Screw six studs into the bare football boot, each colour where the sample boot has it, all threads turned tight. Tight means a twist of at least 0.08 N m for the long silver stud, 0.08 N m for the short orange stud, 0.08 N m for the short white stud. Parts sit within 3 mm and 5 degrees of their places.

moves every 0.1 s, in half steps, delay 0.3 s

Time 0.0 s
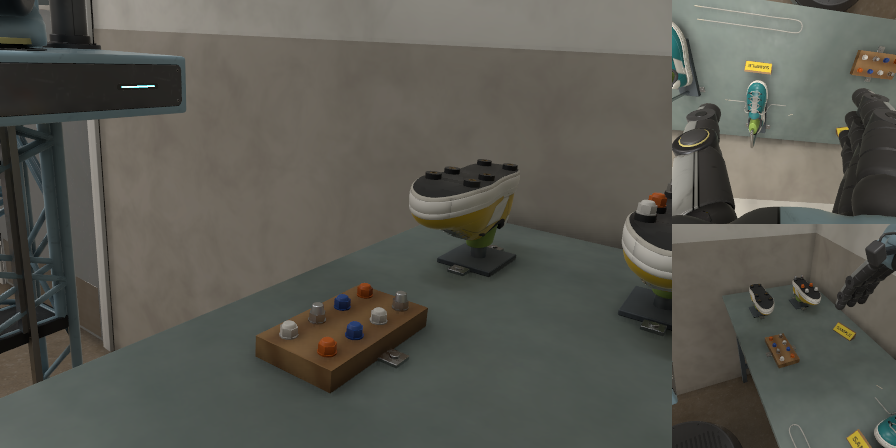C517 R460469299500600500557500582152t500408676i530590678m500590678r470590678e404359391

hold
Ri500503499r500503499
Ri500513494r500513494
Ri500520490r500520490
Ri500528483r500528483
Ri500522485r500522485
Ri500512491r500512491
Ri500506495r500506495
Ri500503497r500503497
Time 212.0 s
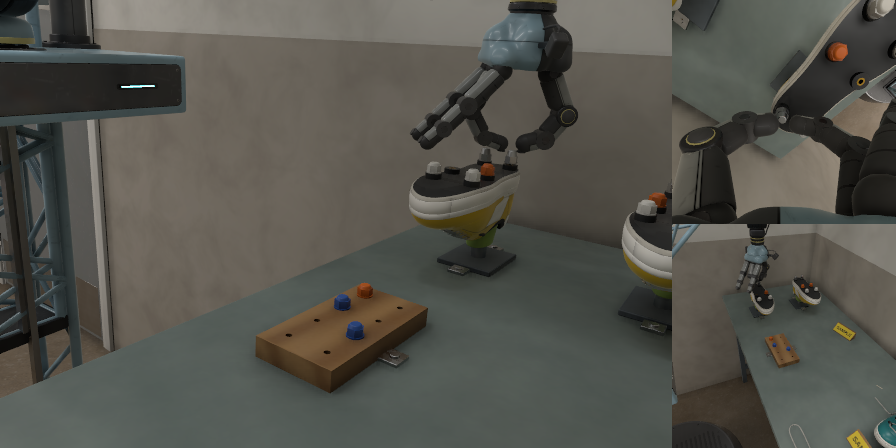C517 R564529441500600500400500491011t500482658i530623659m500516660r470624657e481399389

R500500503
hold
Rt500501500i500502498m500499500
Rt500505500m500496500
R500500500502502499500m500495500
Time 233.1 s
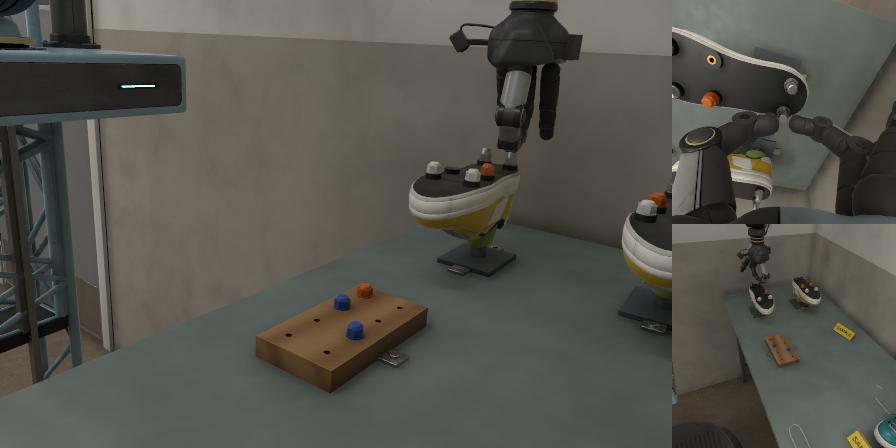C517 R564529441500600500536500593010t500482658i530625657m500516660r470625657e477387417

R499502498500404500500
R500502500500406500500
R500502500500406500500
R499504498502406499500
R499506498500404500500
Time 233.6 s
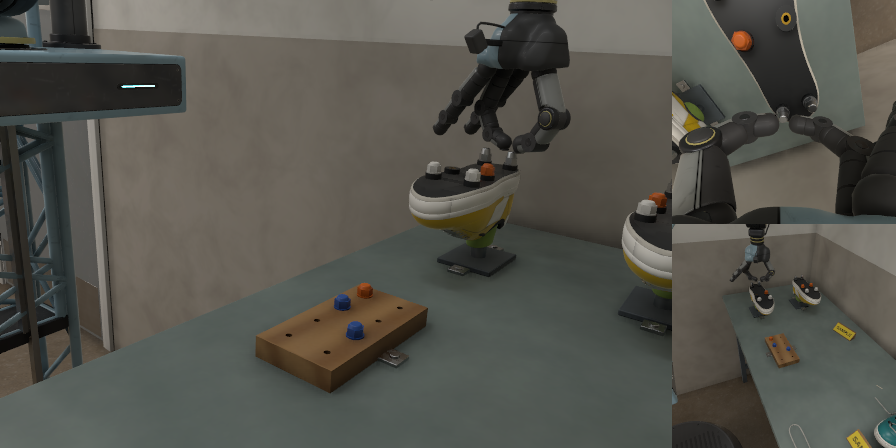C517 R564529441500600499449500586010t500482658i530625657m500516660r470625657e479391405

R499504498500404500500
R500504500500412500500
R502502499500446500500
R500500500500480500500
hold
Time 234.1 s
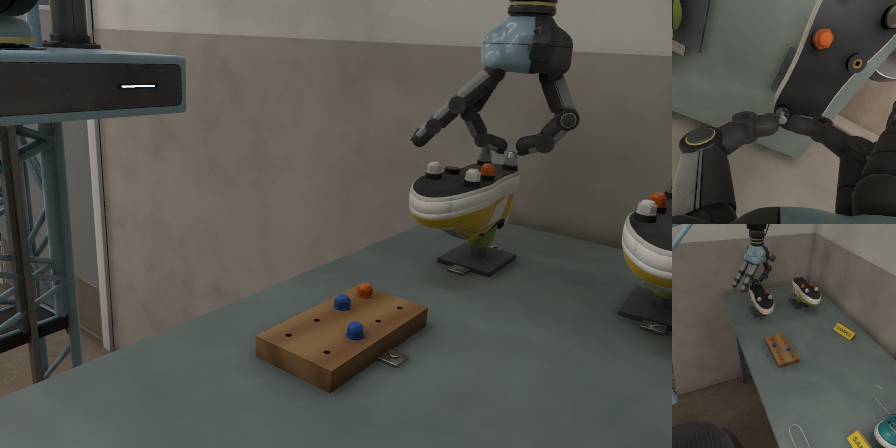C517 R564530441500600500401500514010t500482658i530625657m500516660r470625657e481397393

hold
Rt500502500m500498499
R500500500502504499500t500505500m500494499
R500500500500508500500m500495500
R499500498500516500500t500501500m500495500
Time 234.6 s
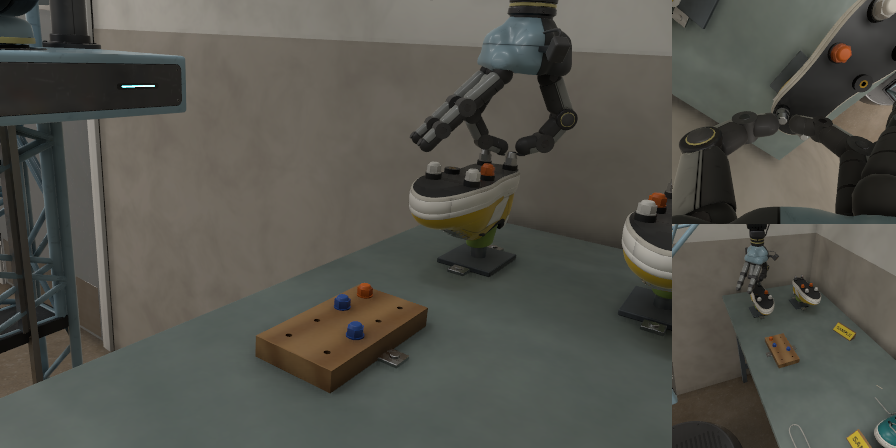C517 R564530441500600500400500498010t500482658i530625657m500516660r470625657e481399390

R500500500500532500500t500502498m500497498
R500500500500552500500t500507495i500496504m500489493r500497503
R500502500500572500500t500512492i500493506m500482488r500493506
R498500501500588500500t500514492i500493506m500479486r500491508
R498500501500594500500i500492506m500478486r500492506
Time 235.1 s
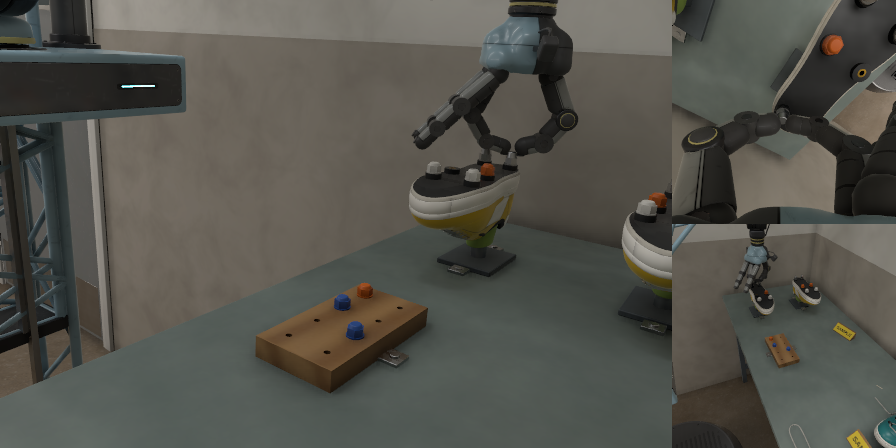C517 R564530441500600500401500516005t500484658i530625657m500512660r470625657e481398392

R500500500501596502500t500514491i500492506r500492506
R500500500501596502500i500492506m500478485r500493505
R500502500500598500500i500492505
R500502500500598500500i500492505
R500500500500598500500
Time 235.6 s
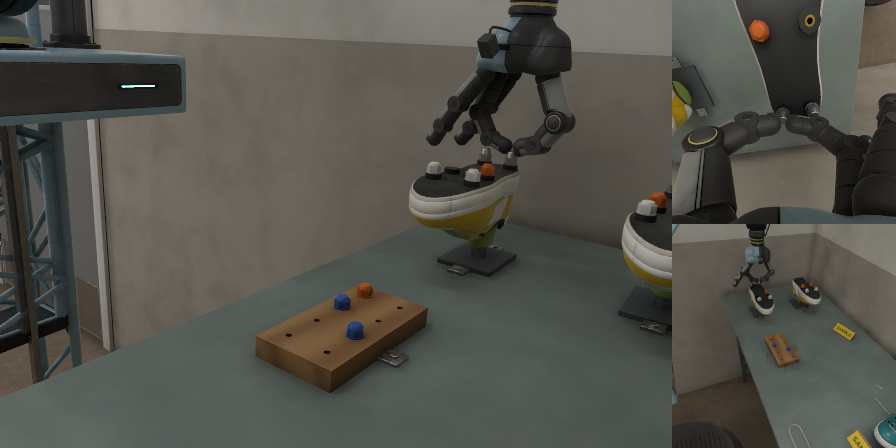C517 R564530441500600500445500584004t500485658i530613666m500512660r470610669e479392402

R500500500500600500500i500493504r500502499
R500500500500600500500
R500500500500600500500
R500500500501598502500i500497501
R500500500501598502500
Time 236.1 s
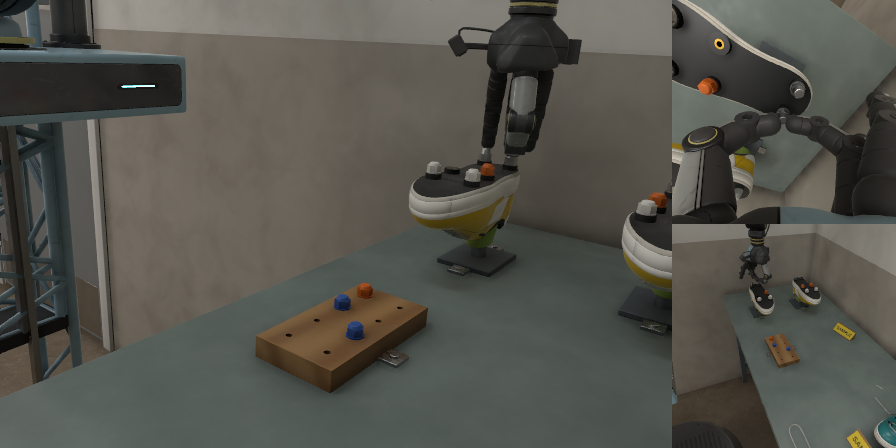C517 R564530441500600500534500594004t500485658i530603673m500512660r470607671e478388414

R499500498500600500500i500497501
R499500498500600500500i500496502
R499500498500598500500
R499500498500598500500
R499500498498600501500
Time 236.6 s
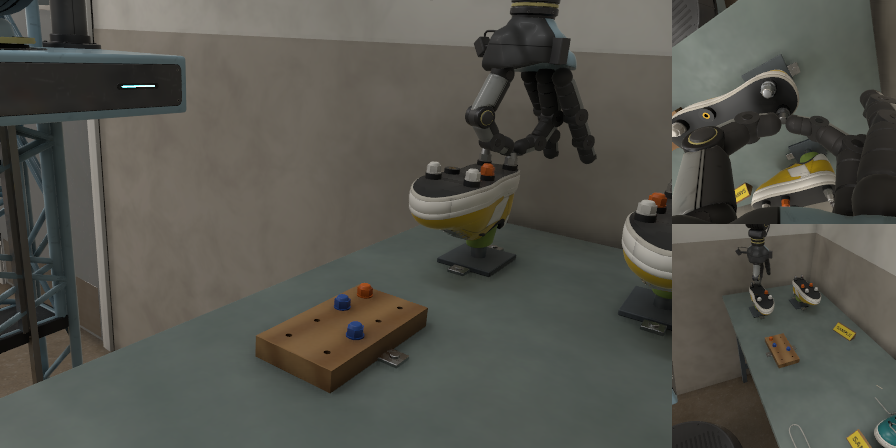C517 R564530441500600500596500529004t500485658i530598675m500512660r470608670e477386426

R499500498498600501500
R499500498500598500500
R497500500500598500500
R497500500500598500500
R497500500500590500500
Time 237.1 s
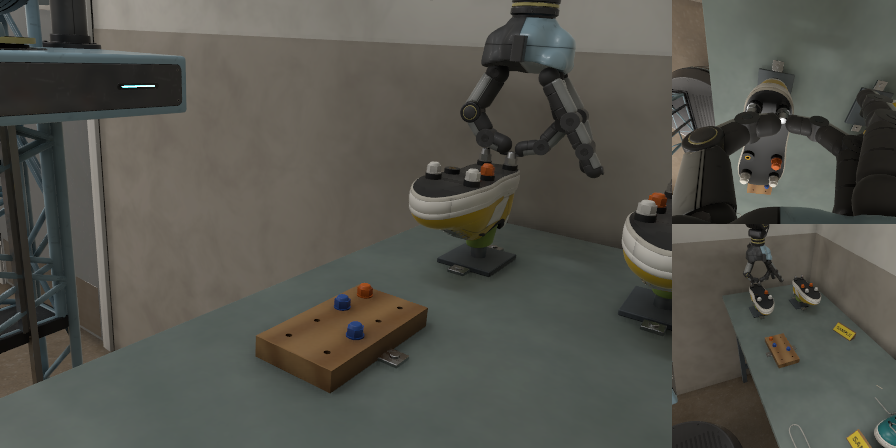C517 R564530441500600500581500441004t500485658i530595677m500512660r470608670e476386437

R497500500500578500500
R500500500498560501500
R500500500498544501500
R500500500500526500500
hold
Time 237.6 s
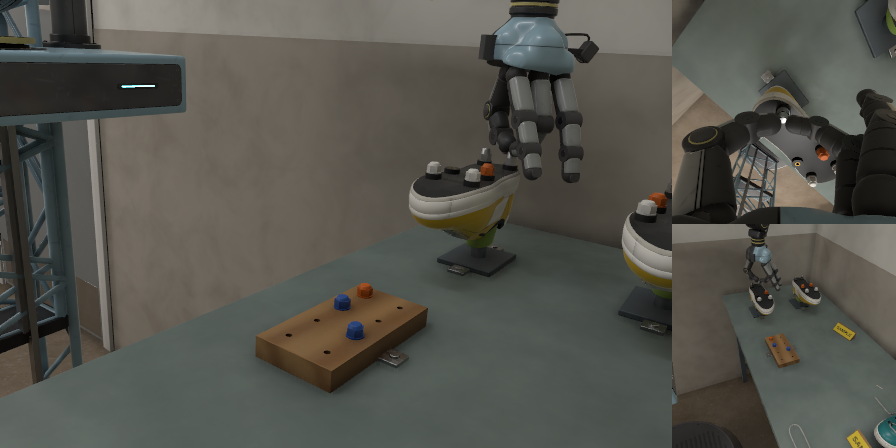C517 R564530441500600501512501401004t500485658i530595677m500512660r470608670e475386447

hold
Rt500512493m500481488
Rt500505497m500491495
Rt500499500m500499500
Rm500501500
Rt500499500
Rt500498500m500502500
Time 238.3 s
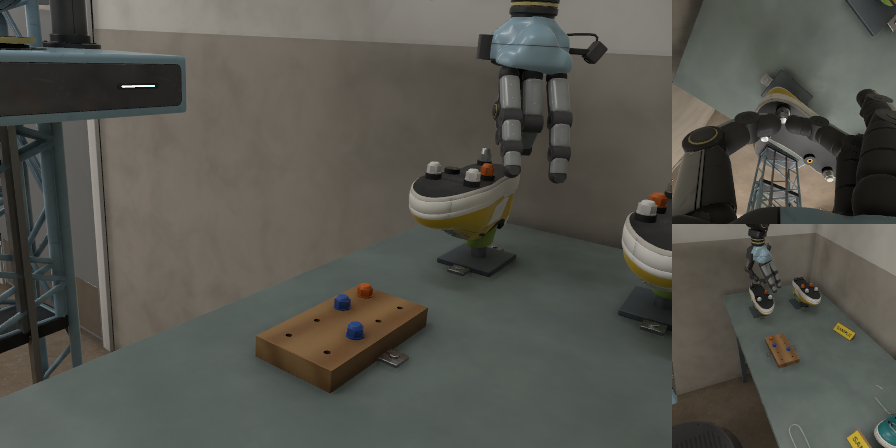C517 R564530441500600500496500400005t500484658i530595677m500512660r470608670e475387450

Rt500497500i500509496m500504500r500505497
Rt500494500i500517491m500507500r500509494
Rt500492500i500517490m500509500r500507495
Ri500513491r500506495
Rt500496500i500511492r500508493
Ri500512491r500505496
Rr500506495
hold
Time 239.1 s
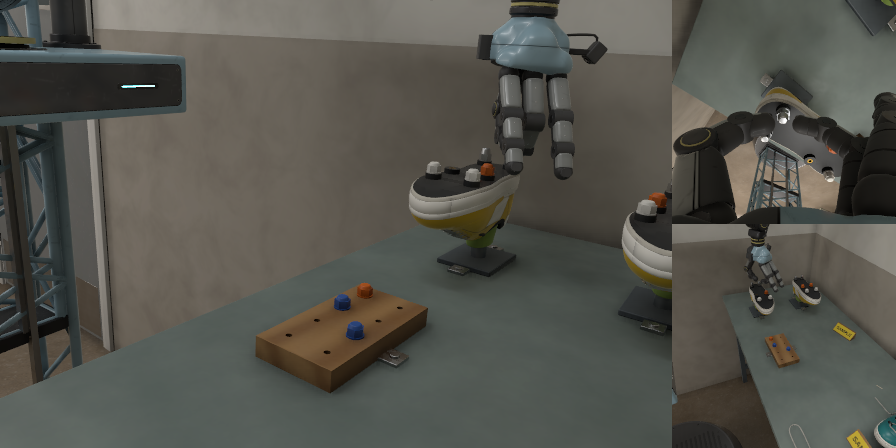C517 R564530441500600500496500400021t500477658i530612667m500521660r470616664e475387450

Ri500503497r500505496
R500498500
Ri500504497r500504496
R500496500i500504496
R500492500i500502498
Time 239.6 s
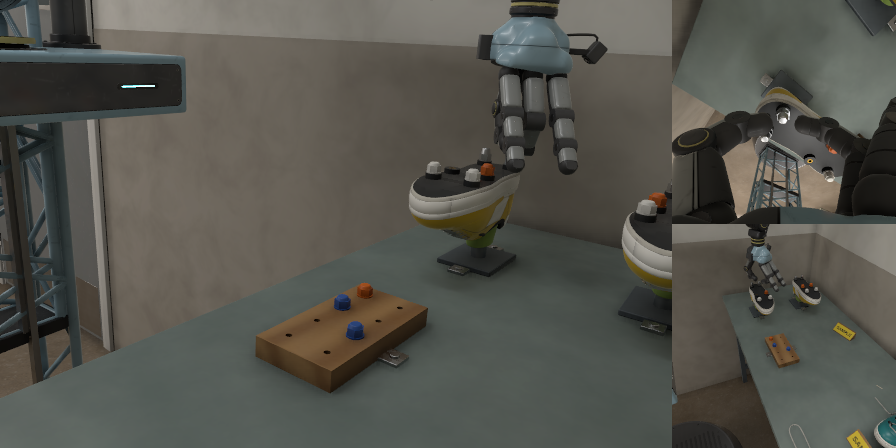C517 R564530441500600500496500400024t500475658i530622660m500522660r470620661e475387450

R500486500500498500500i500501499r500501499
R499480498500492500500
R486474488500464500500
R473472476499430498500
R464476465499414498500
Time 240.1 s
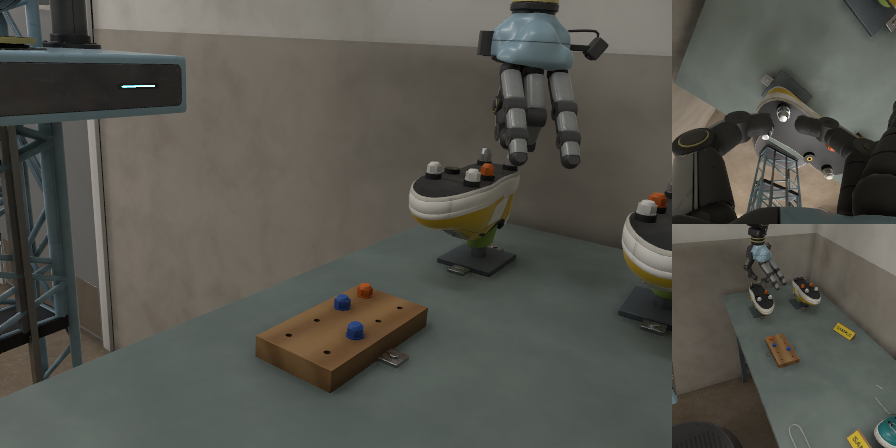C517 R564528441500600500497500400024t500475658i530625657m500522660r470624657e474386450

R456486458500412500500
R449494451500414503500
R446498448500414500500
R447498450500416500500e469476451
R445500450498416501500
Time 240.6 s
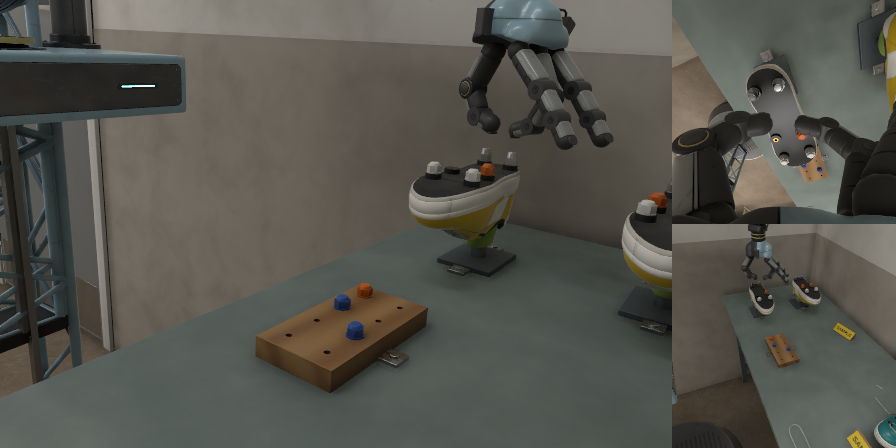C517 R557522434501600500554499416024t500475658i530625657m500522660r470624657e468379440

R446500451498416501500
R447500450501418502500
R450502450501418502500
R450504450500418500500
R449506451498420501500
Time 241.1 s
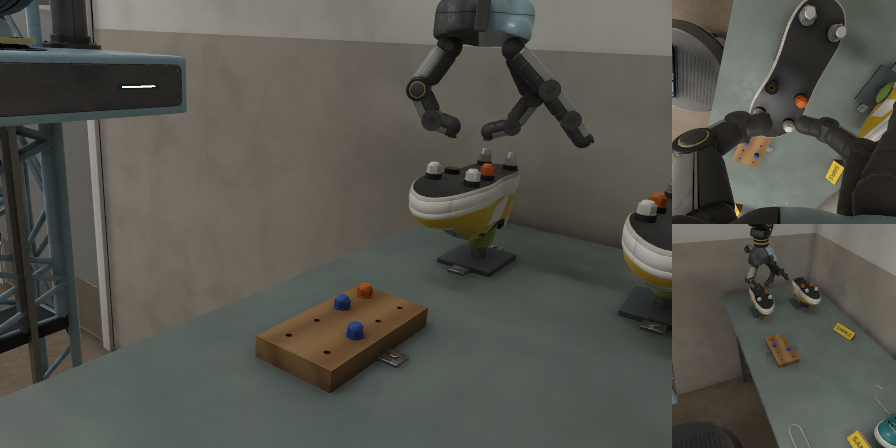C517 R542522421501600499598499479024t500475658i530625657m500522660r470624657e459372426

R449506451498420501500
R449506451500418500500
R449508451500418500500
R449512451498418501500
R451522455498416501500
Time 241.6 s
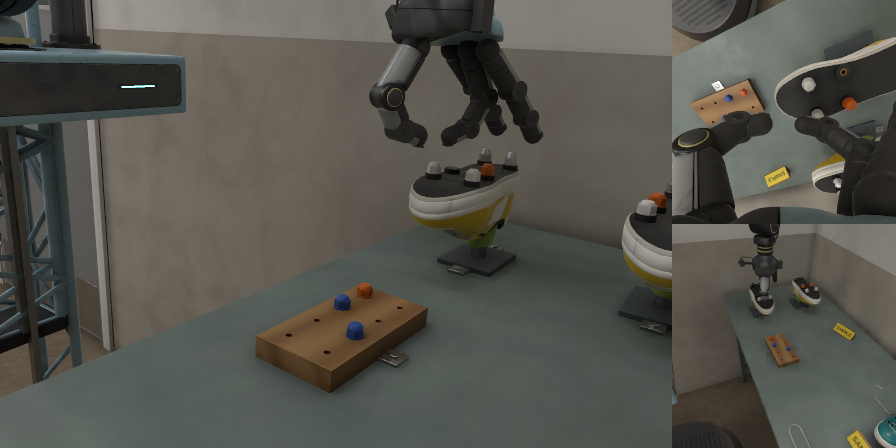C517 R527524407500600500581500559024t500475658i530625657m500522660r470624657e449368410

R454530455500416500500
R461548464500408500500
R476572476498398501500
R488590489498390501500
R496596495500388500500e560556437
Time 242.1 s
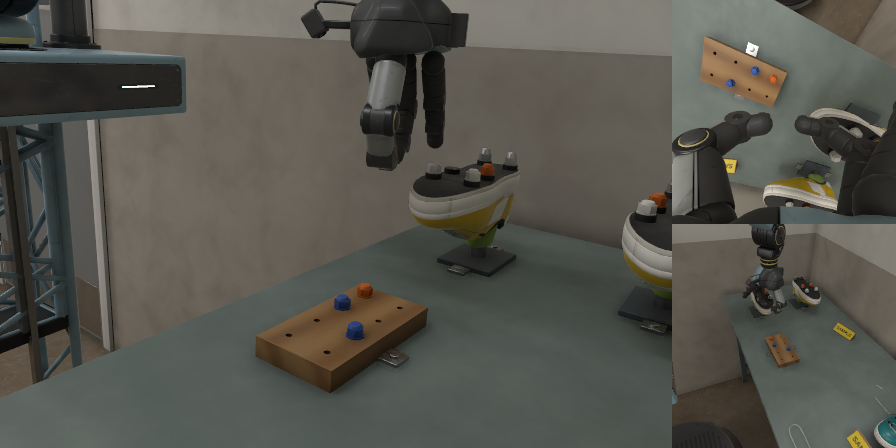C517 R515528396500600500523500597024t500475658i530625657m500522660r470624657e444368400

R497584500500400500500
R500564503499418498500
R500540503499450498500
R497522500500480500500
hold
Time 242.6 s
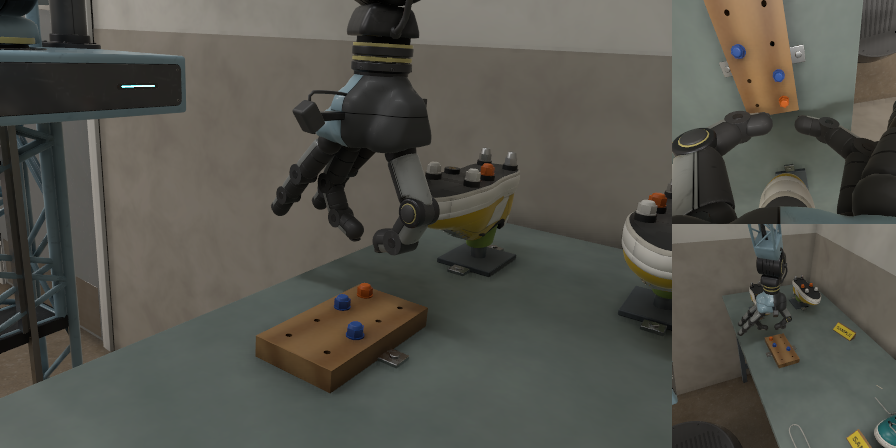C517 R512550392499600500432499573024t500475658i530625657m500522660r470624657e456380383

R500502500
hold
R500500500
Rt500501500m500499500
R500510500
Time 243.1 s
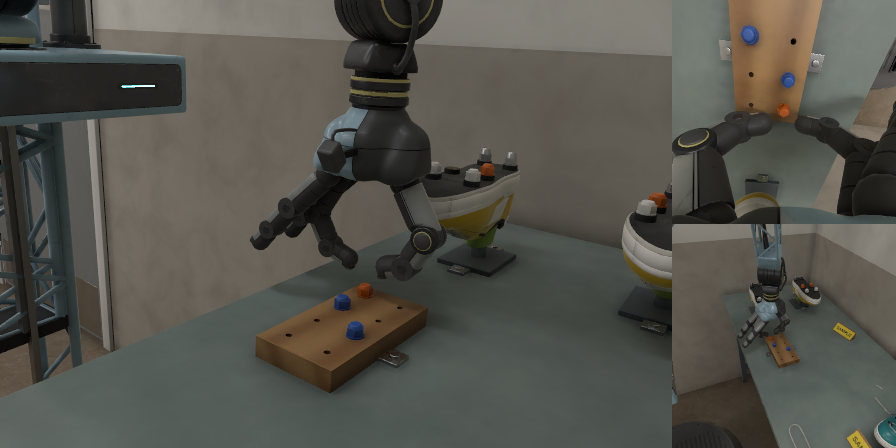C517 R512556392500600500417500556024t500475658i530625657m500522660r470624657e460385380

R500524500t500503499i500498502m500495498r500498502
R500530500t500502500i500500501m500498500r500501500
R500524500t500502499i500499501m500497499r500500501
R500514500t500499500i500500499m500500501r500501499
R500506500t500500499m500499500
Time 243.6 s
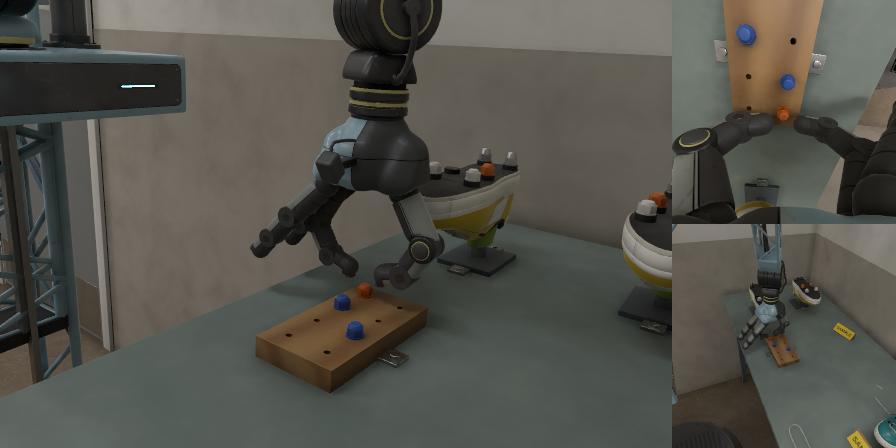C517 R512560393500600500417500556020t500476658i530624657m500520660r470624658e462386380

Rt500501500i500503497m500501500r500501499
Ri500503497
Rt500501500i500505496m500499500
Rt500504500m500496500
Rt500505500
Rm500495500
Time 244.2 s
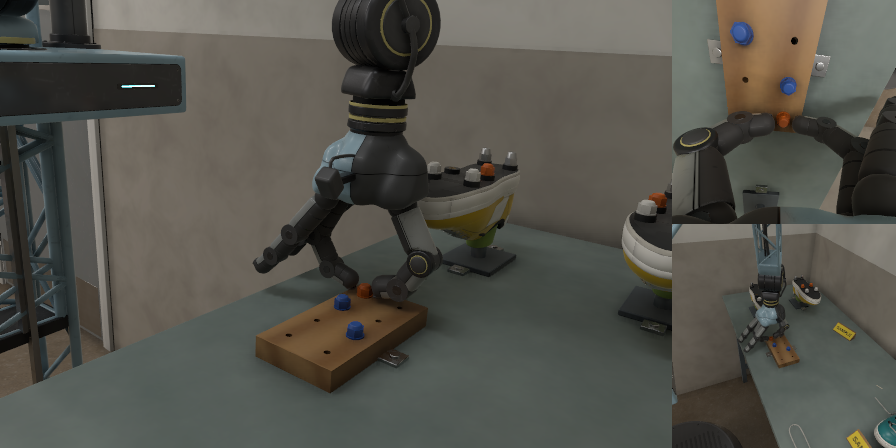C517 R512562392500600500417500556019t500478657i530620661m500520660r470625657e465388380

Rt500504500m500495500
Rt500503500m500495500
Rt500499500m500499499
Rt500501498i500499501m500496497r500495504
Ri500494505r500493506
Rt500503499i500492507m500496499r500493506
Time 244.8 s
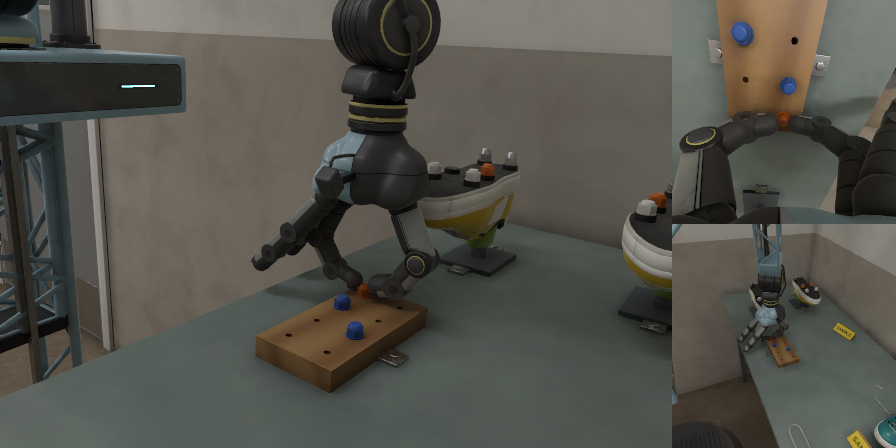C517 R512562392500600500417500556009t500482658i530623658m500514661r470625657e465388380

Ri500492507r500492506
Ri500494505r500492506
Ri500496503r500492506
R500494500i500497502r500492505
R500486500r500492505
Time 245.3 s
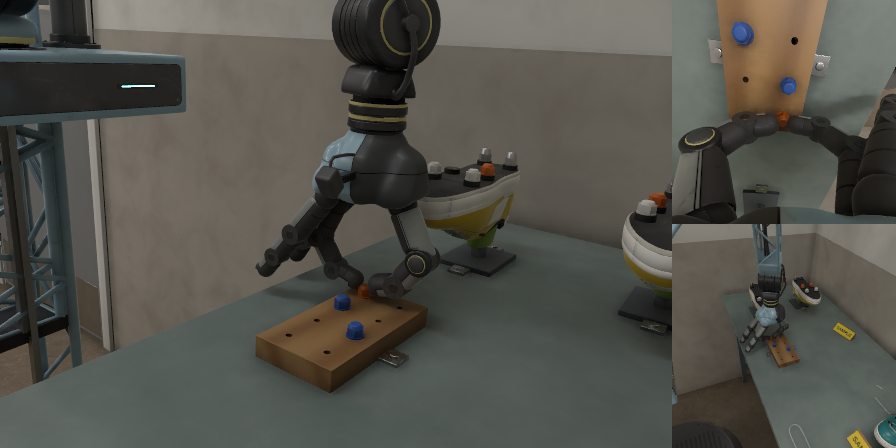C517 R512562392500600500417500556008t500482657i530615665m500513660r470615664e465388380

R500468500
R500448500t500503499m500495498r500494503
R502430503500512500500
R506418511500526500500
R515420522500554500500
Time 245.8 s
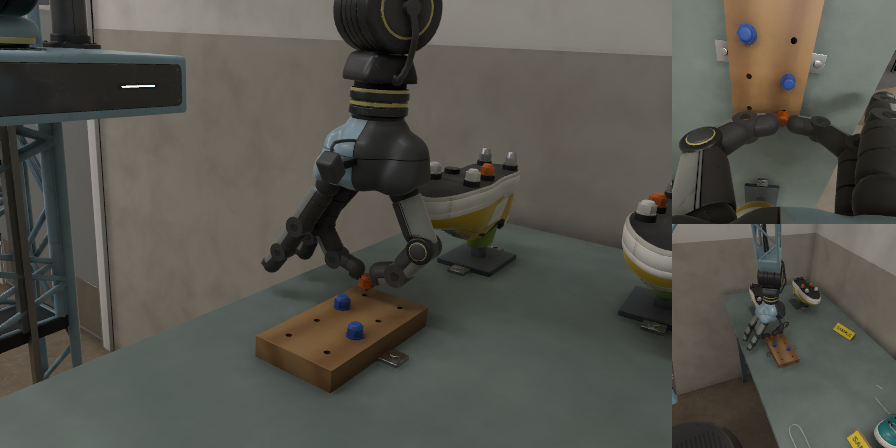C517 R512557393500600500417500556007t500482658i530608670m500513660r470605672e462386380

R524426530500586500500
R531436536501602502500
R534446542503600500500
R534452542501594502500
R535458544500590500500
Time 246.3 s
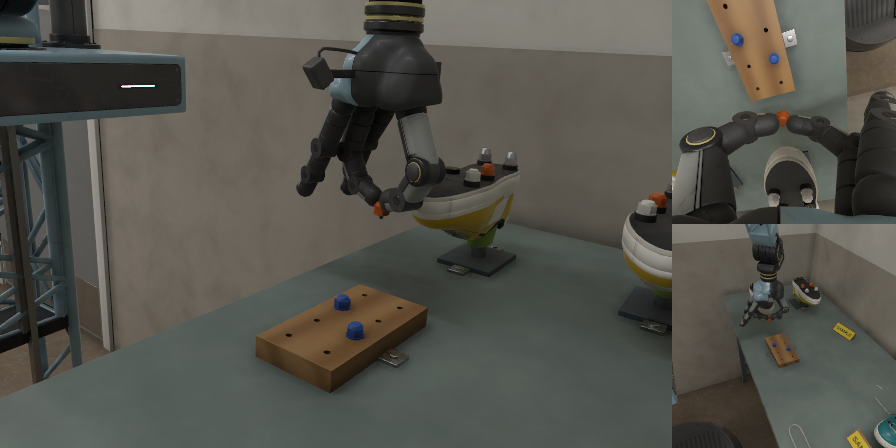C517 R516537397500600499454501589007t500482658i530607671m500513660r470601673e450374389

R536466545500588500500
R536472545500588500500
R537480547501586502500
R538486551501584502500
R540492550500582500500
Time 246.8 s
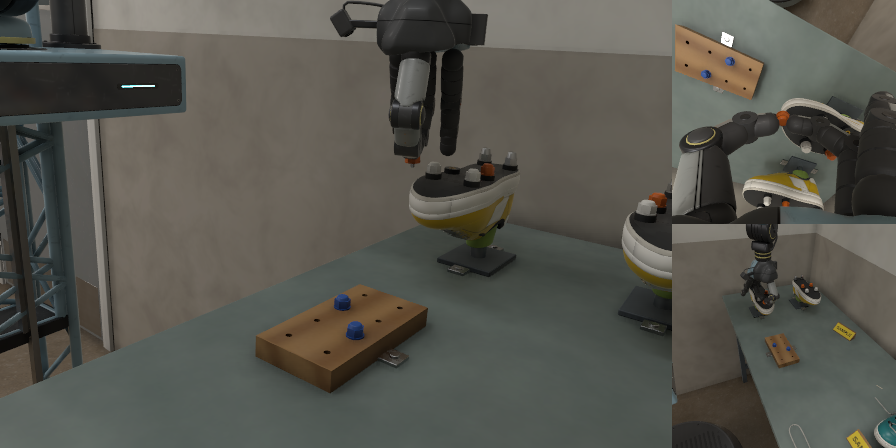C517 R525526409500600500538500593007t500482658i530607671m500513660r470601673e449369405

R539496549500582500500
R539500549502582499500
R536500545502578499500
R530500540500574500500
R520504528500554500500
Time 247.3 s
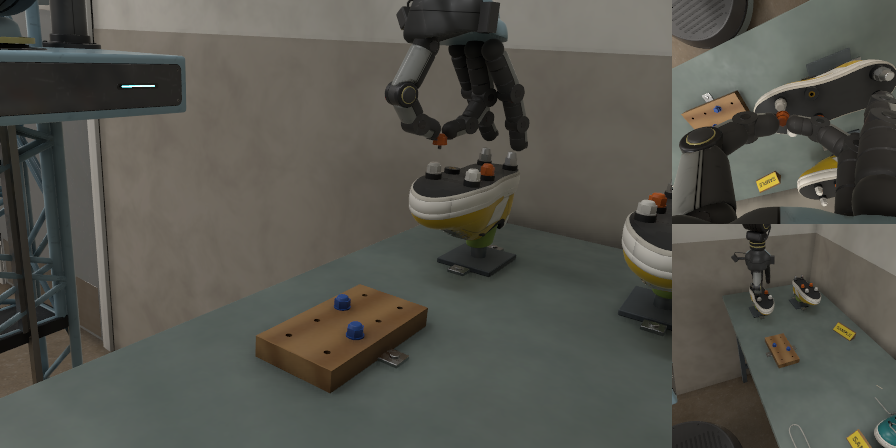C517 R536523422499600500592501539007t500482658i530607671m500513660r470601673e455370418

R510512513499524498500
R503514500
R499508498
hold
hold
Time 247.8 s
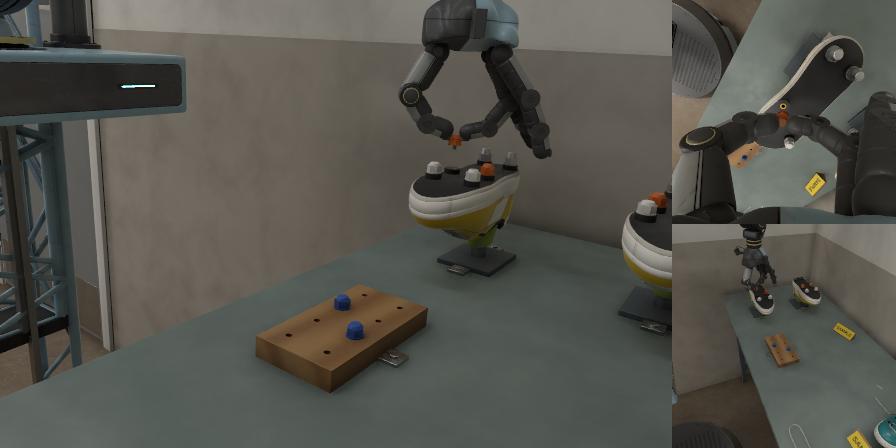C517 R541525430500600500600500493007t500482658i530607671m500513660r470601673e460373427

R501512504
R501524507
R501524504
R500514497
R498508494
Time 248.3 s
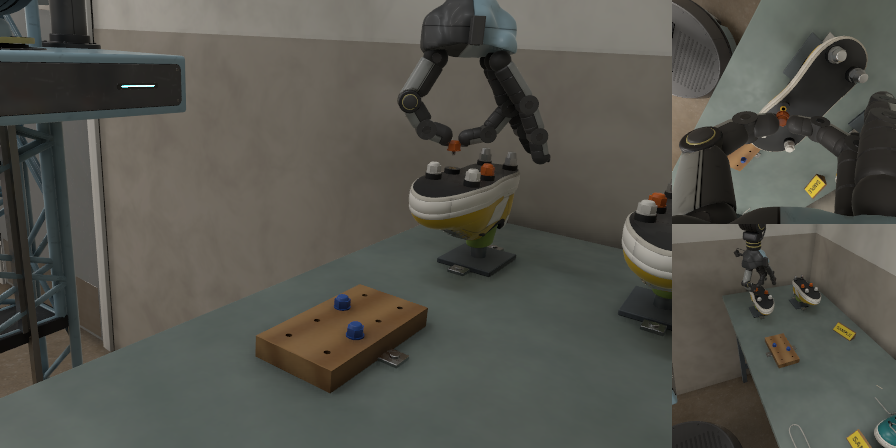C517 R541528430500600500600500494007t500482658i530607671m500513660r470601673e462374427

R499506496
R499506498
R499506498
hold
R499502498
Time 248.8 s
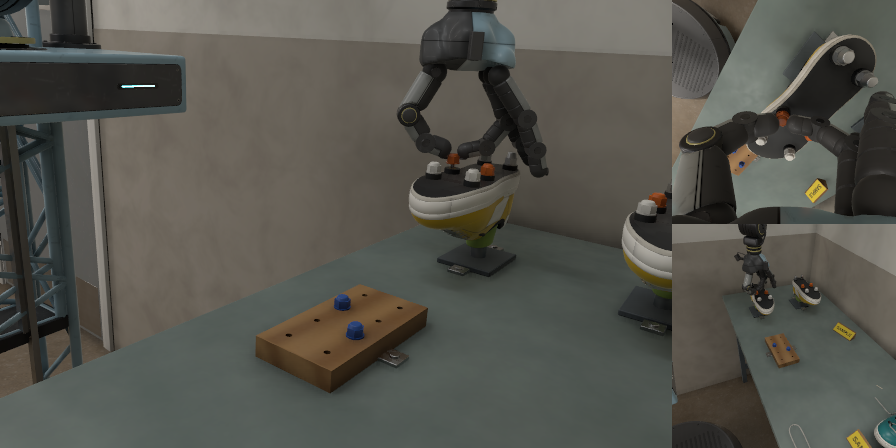C517 R541530430500600500600500494007t500482658i530607671m500513660r470601673e464375427

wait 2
R499502498500534500500t500504498i500502498m500493497r500498501e501502520
R499502498501570502500t500505497i500502499r500496502
R499502498501590502500i500502499r500495502
R499502498500598500500m500493496r500496502
R499502498500600500500
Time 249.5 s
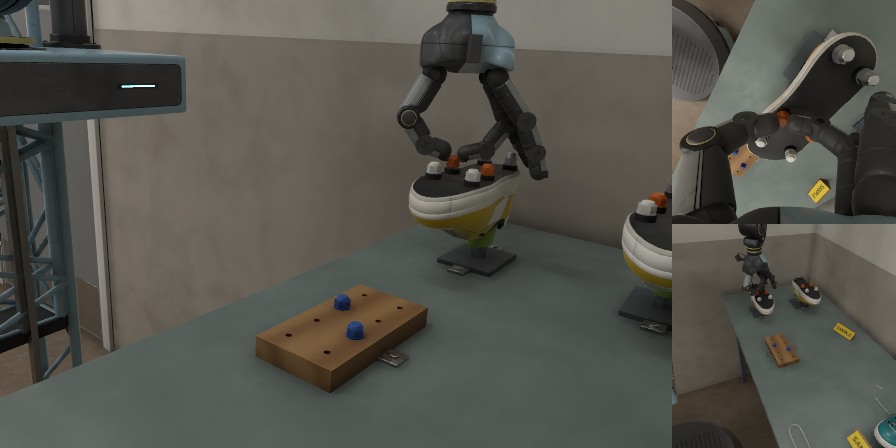C517 R541531430500600500599500485007t500483658i530607671m500513660r470600673e464376428

R499502498500602500500
R499500498500602500500
R499500498500602500500
R497500500500602500500
R497500500500600500500
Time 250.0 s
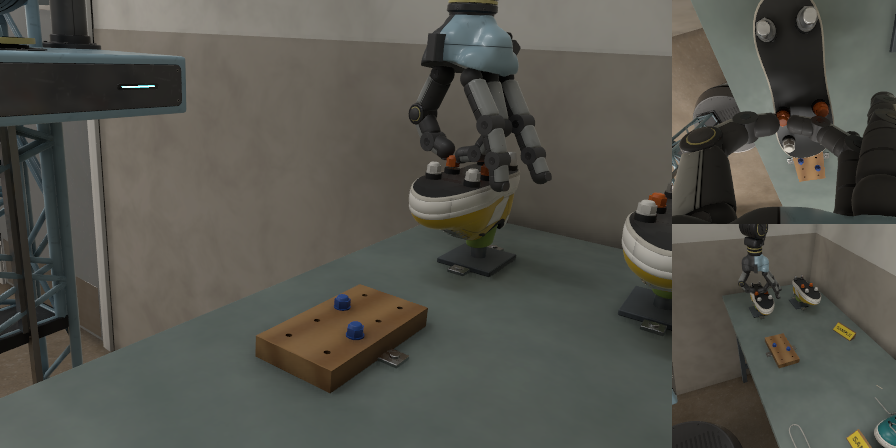C517 R541531429500600500551500414007t500483658i530609670m500513660r470596676e464376439

R497500500498600501500
R497500500498600501500
R497500500500600500500
R497500500500600500500e501516553
R497500500500600500500
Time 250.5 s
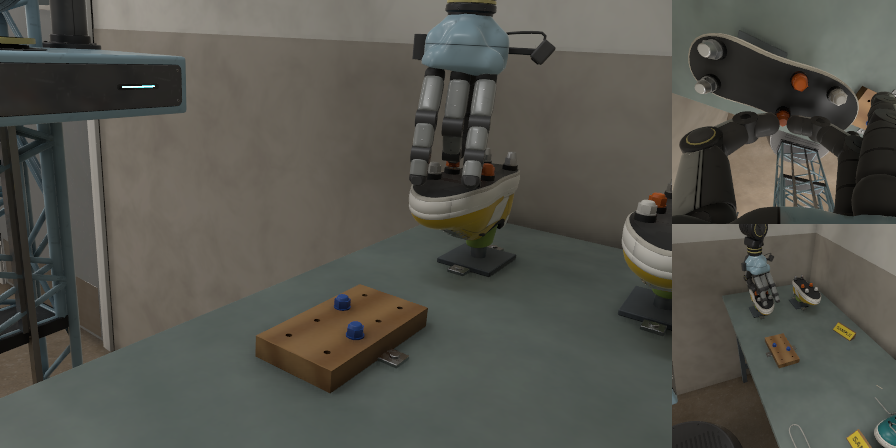C517 R541531429500600500460500408007t500483658i530609670m500513660r470595676e464378450

R498500501500600500500
R498500501500600500500
R498500501500600500500
R498500501500588500500
R500500500500550500500
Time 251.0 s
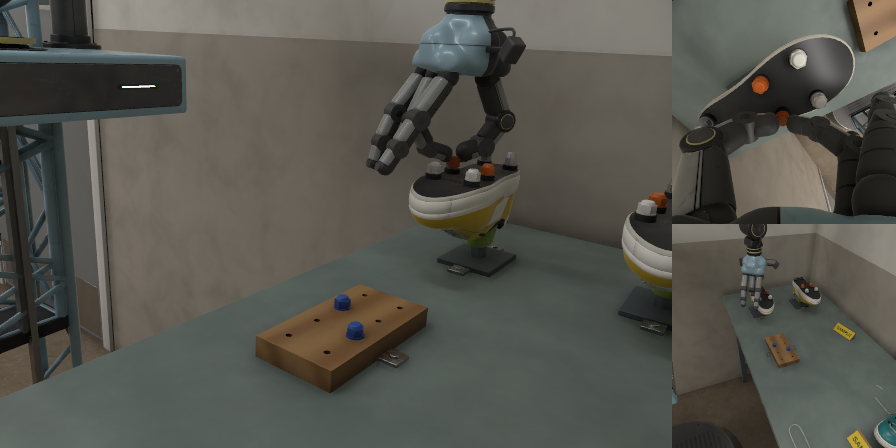C517 R541531429500600500402500478007t500483658i530609670m500513660r470595676e464382464

hold
hold
Ri500499500m500494497r500499500e502506512
R500498500501496502500t500502499m500497499e501510517
R500496500501486502500t500499500i500501500m500500501r500501500e500508516
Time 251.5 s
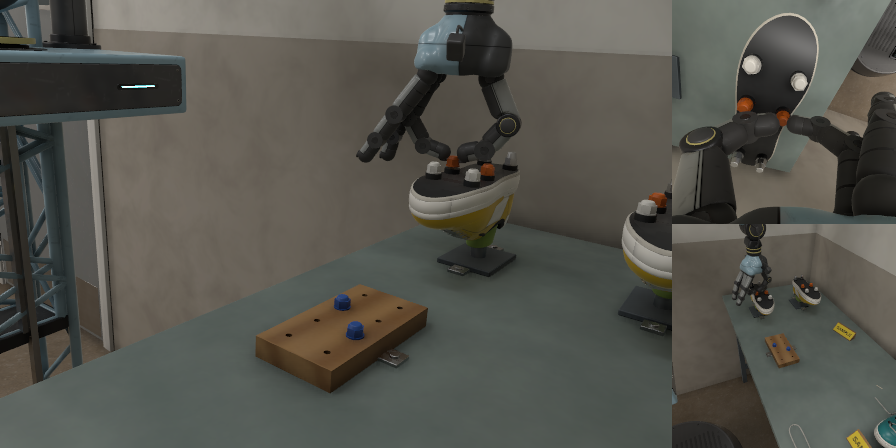C517 R541531430501600500407501537007t500483658i530609670m500513660r470595676e464386473

R499494498500472500500i500501500m500501500r500501500
R499494498499442498500i500500501
R499498498500416500500t500498500i500500501m500502499
R500498497500404500500t500497500i500505496m500504500r500509495
R502498499500402500500t500498500i500507495m500504500r500517491
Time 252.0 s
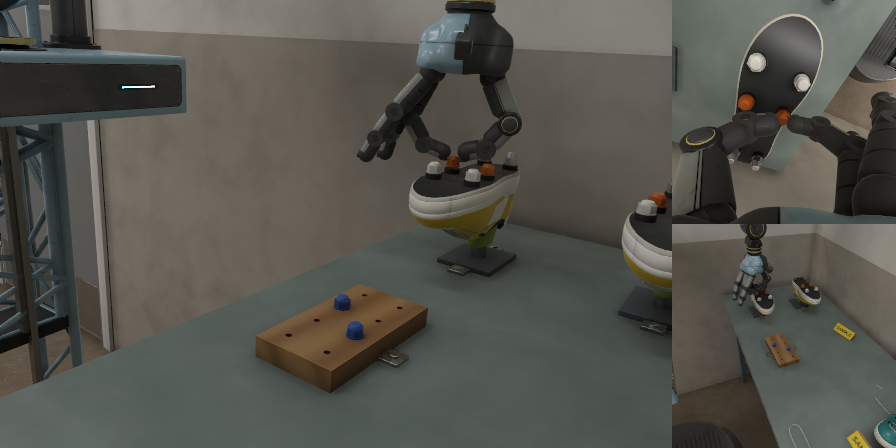C517 R541530430500600500404500527008t500482658i530609670m500514661r470596676e464387475

R500498500500400500500i500511492r500520488
R500500500500400500500i500511491r500517488
R502500499500402500500i500507494r500512491
R500500500500402500500i500505496r500509493
R500498500502402499500i500505496
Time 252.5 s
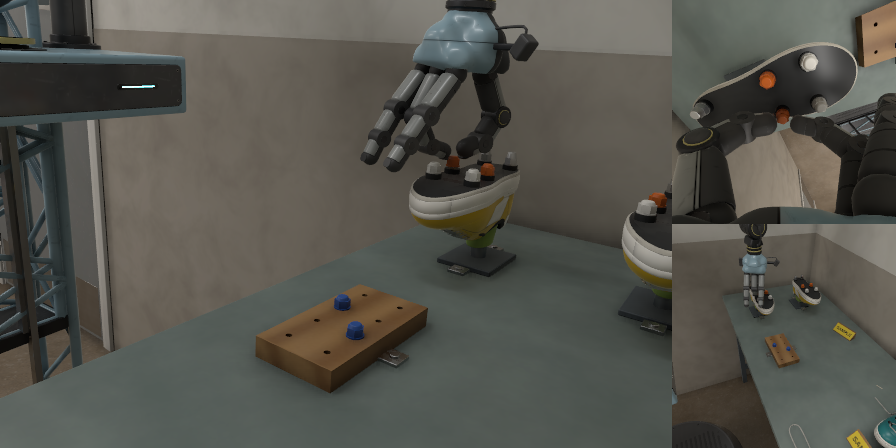C517 R541530429500600500422500437015t500480658i530617664m500518660r470613666e463380459

R500500500502402499500i500505496r500502498
R502500499500402500500e501492463
R500502500500402500500
R500504500500402500500r500503497
R500504497500402500500
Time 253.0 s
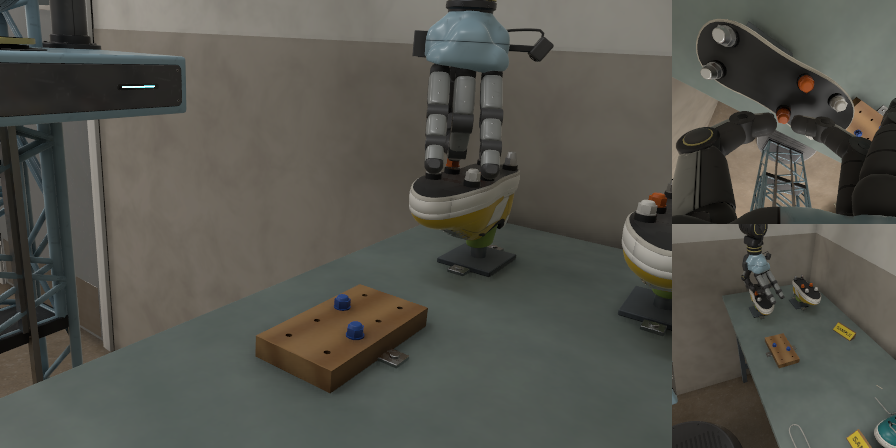C517 R541530429500600500494500400015t500479658i530623658m500518660r470624658e463377449

R500502500500402500500
R500502503500402500500
R500502500500414500500
R502502499502452499500
hold
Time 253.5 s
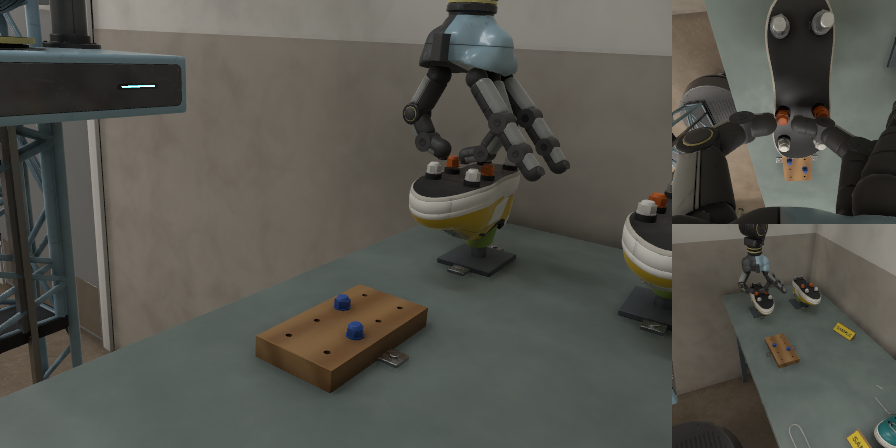C517 R541531429500600499576500435015t500479658i530625657m500518660r470622659e464376438

R498500501500500500500
hold
hold
Rt500503500m500497500r500502498
R499500498500504500500t500505500m500495500
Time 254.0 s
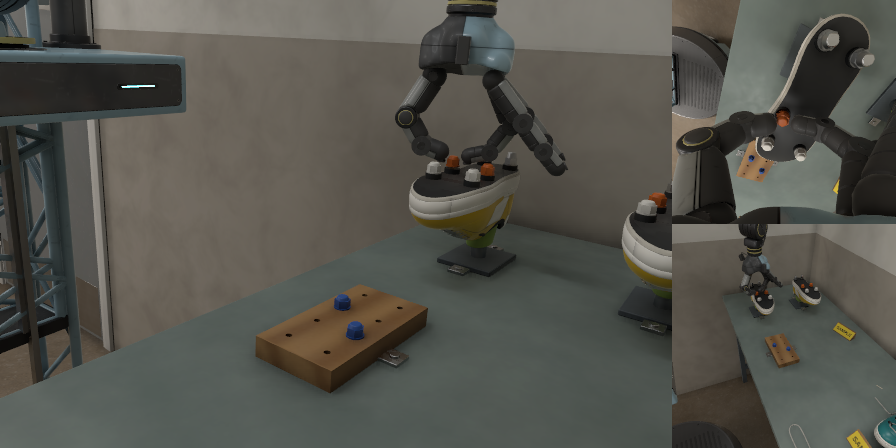C517 R541531430500600500595500470015t500479658i530625657m500518660r470622659e464376433

R499500498500514500500t500505500m500495500
R500500500500530500500t500504500m500495500r500503497
R500500500500560500500t500500499m500498498
R500500500501588502500t500501498i500496503m500495497r500501499
R499500498501600502500t500502498i500493506r500498502
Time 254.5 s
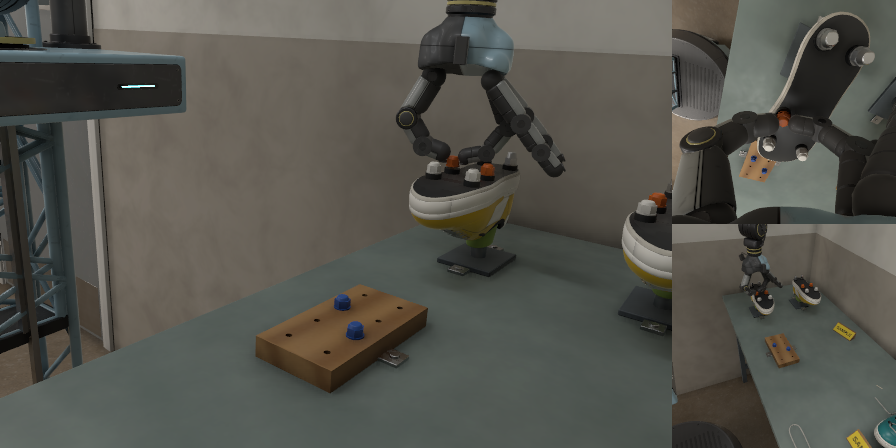C517 R541531430500600500594500466009t500483658i530625657m500515661r470621660e464376434

R499500498500602500500i500493506m500494497r500496503
R499500498499604498500t500504498i500492506r500495504
R497502500500604500500i500492506m500494497r500494504e499510554
R497502500500602500500i500492506m500493497r500492506
R497500500500600500500i500492505r500492505
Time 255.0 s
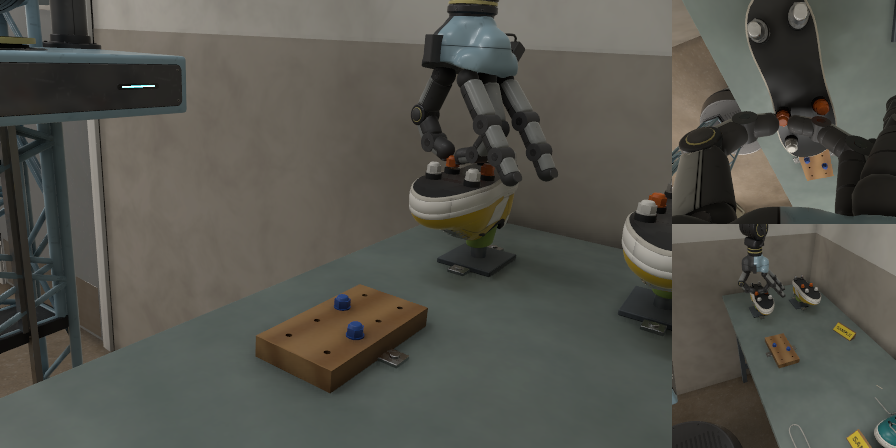C517 R541531429500600500544500410008t500482658i530619662m500514660r470619662e464377443

R497500500500598500500i500492505r500492505
R498502501498598501500i500493504
R498502501498598501500i500492504r500493504
R498502501500598500500
R498502501500598500500i500494503r500495503
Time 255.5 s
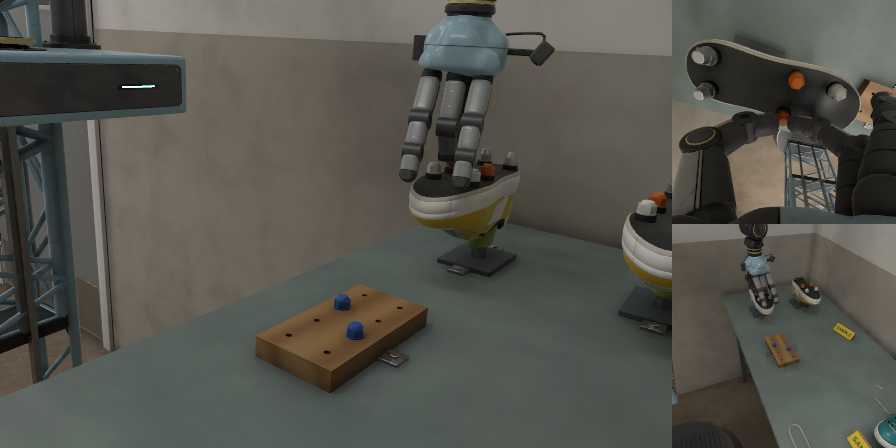C517 R541531429500600500452501412008t500482658i530607670m500514660r470607670e464379456

R500502500500598500500i500494503r500496502
R500502500500598500500
R500502500501598502500
R500502500501576502500
R500502500500538500500r500498500
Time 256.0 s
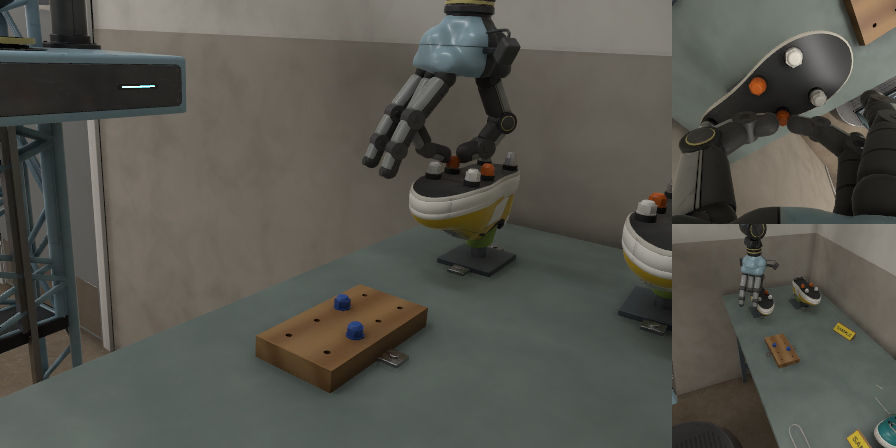C517 R541531430500600500401500485008t500482658i530597675m500514660r470600674e464384469

hold
Rr500498501
hold
R499500498t500502499m500497499
Rt500499500m500499500r500500499
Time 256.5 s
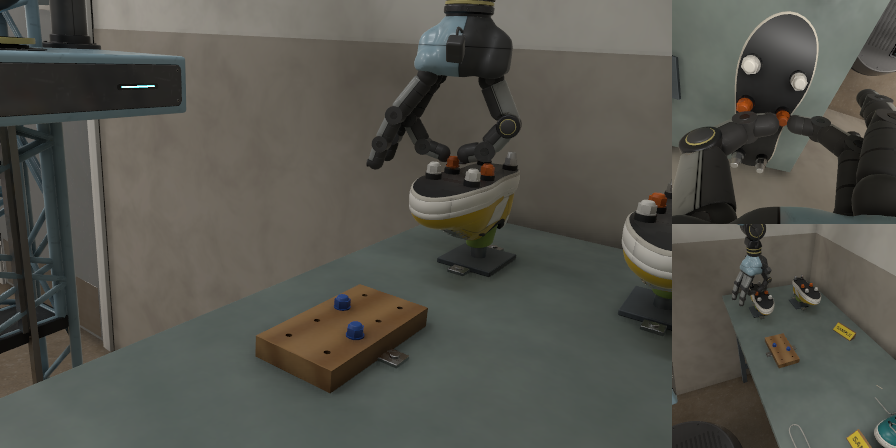C517 R541531430500600500408500538008t500482658i530595676m500514660r470596675e464388476

R499498498498490501500m500501500r500500499
R499496498500480500500t500499500
R500496500500458500500t500498500i500504498m500503500r500504498
R499494498500428500500t500498500i500516491m500504500r500516491e498482468
R502494499500408500500i500519489r500518490
R502498499500402500500i500519488r500516490
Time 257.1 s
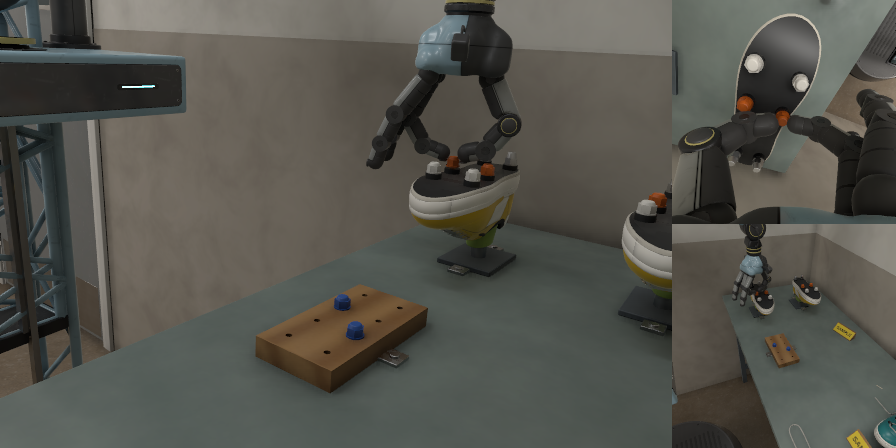C517 R541531430500600500405500531009t500481658i530595677m500514660r470595675e464388475

R500498497500402500500i500514490r500515490
R499498498500402500500i500511492r500511492
R500498500500402500500i500507494r500507494
R502500499500402500500r500502498
R502500499502402499500i500502498r500503497
